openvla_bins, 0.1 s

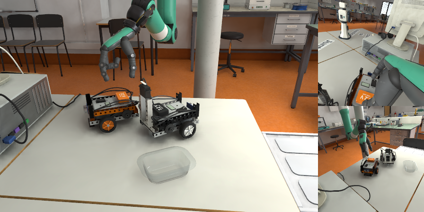R -143 -112 903, 13 98 13, -96 15 -23, 46, tips 22 13 153, 22 103 155, 8 55 93. Camera 479, -2 -90 -45

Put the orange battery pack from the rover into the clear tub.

127 134 133 128 124 128 99 128 128 128 128 128 128 128 128 128
